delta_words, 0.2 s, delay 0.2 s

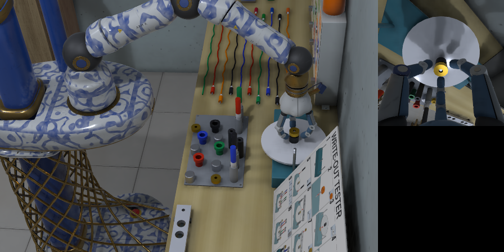R 213 1209 1249, 1 100 0, 1 0 -100, 40, tips 0 -28 147, 24 14 147, -24 14 147. Base. Camera 1302, -5 68 73, 100 7 0

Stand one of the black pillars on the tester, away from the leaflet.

R left 8 up 19 away 3 ccw 3 tipleft 1 close 8t500504499i495497499m505498499 B500500500
